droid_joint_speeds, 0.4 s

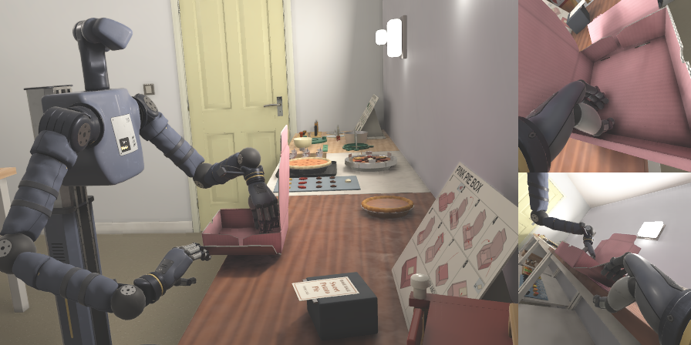R joints -15 37 5 87 140 -72 -107, 394 -262 815, 38 77 -51, 22 46 86, 45, tips 15 16 124, 21 77 125, 4 76 125, -12 78 121, -28 80 109. L joints 33 21 -40 101 46 -77 -13, 504 41 820, -2 4 -100, -52 85 4, 31, tips 15 -26 125, 21 -75 127, 4 -70 127, -13 -68 122, -28 -70 109. Torso joints 675. Base. Camera 798 -1354 1298, -20 96 -21, 98 19 -7

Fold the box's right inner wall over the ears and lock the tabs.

[0.31, 0.29, -0.23, 0.32, -0.24, 0.21, 0.54, 0.52, 0.000, 0.000, 0.000, 0.000, 0.000, 0.000, 0.000, 0.000, 0.000, 0.000, 0.000, 0.000, 0.000, 0.000, 0.000, 0.00, 0.00, 0.00, 0.00, 0.00, 0.00, 0.00, 0.69, 0.000, 0.000, 0.000, 0.002, 0.016, -0.003, 0.000, 0.003, -0.001, 0.000, 0.000, 0.000, 0.000, 0.000, 0.000, 0.000, 0.000, 0.000, 0.000]
